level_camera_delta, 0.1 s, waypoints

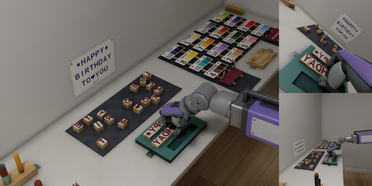R 88 912 900, 0 100 0, -76 0 65, 10, tips 15 25 122, 15 68 123, 7 32 71, -7 28 65, -16 31 57. Base. Camera 1743, -1 64 77, 100 2 0

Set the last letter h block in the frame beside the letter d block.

R502501498500500500512t500492501i500507500m500501506r499502507l500499507 B500501500
